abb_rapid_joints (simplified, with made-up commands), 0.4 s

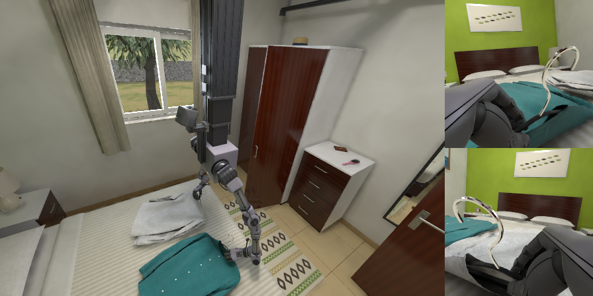R joints -26 24 29 152 -77 -125, 32 -303 639, 29 59 -76, 92 6 39, 5, tips 14 33 124, 21 52 124, 5 55 124, -11 55 121, -30 56 109. L joints -27 24 30 153 -77 -126, 31 298 642, 30 -58 -75, -91 5 -41, 6, tips 14 -33 124, 21 -50 124, 5 -57 125, -12 -61 121, -30 -58 109. Torso joints 519. Base. Camera 468 870 1979, -44 -74 -50, -87 49 5
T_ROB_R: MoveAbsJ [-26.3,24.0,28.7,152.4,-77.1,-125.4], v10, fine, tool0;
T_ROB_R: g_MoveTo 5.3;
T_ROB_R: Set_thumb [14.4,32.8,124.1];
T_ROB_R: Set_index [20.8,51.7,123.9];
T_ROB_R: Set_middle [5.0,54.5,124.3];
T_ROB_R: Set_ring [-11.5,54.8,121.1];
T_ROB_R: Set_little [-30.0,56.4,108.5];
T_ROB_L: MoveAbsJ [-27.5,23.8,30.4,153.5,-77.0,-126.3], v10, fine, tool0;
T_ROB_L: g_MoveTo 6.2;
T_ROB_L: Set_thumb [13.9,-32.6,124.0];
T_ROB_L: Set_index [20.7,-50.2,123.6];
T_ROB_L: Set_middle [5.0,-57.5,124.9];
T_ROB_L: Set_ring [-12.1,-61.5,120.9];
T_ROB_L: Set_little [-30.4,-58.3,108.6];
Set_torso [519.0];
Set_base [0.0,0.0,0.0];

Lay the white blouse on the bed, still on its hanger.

T_ROB_R: MoveAbsJ [-25.4,23.9,26.7,152.1,-78.0,-126.0], v20, fine, tool0;
T_ROB_R: g_MoveTo 0.0;
T_ROB_R: Set_thumb [17.4,58.8,114.1];
T_ROB_R: Set_index [19.9,38.6,117.7];
T_ROB_R: Set_middle [5.0,46.5,119.3];
T_ROB_R: Set_ring [-11.5,51.6,120.1];
T_ROB_R: Set_little [-29.8,56.3,108.5];
T_ROB_L: MoveAbsJ [-26.9,23.8,29.3,153.0,-76.3,-125.7], v20, fine, tool0;
T_ROB_L: g_MoveTo 0.0;
T_ROB_L: Set_thumb [17.8,-60.5,112.9];
T_ROB_L: Set_index [19.7,-37.0,117.5];
T_ROB_L: Set_middle [5.0,-48.7,120.9];
T_ROB_L: Set_ring [-12.1,-58.6,120.0];
T_ROB_L: Set_little [-30.8,-58.0,108.6];
Set_torso [517.9];
Set_base [-0.1,-0.1,0.0];
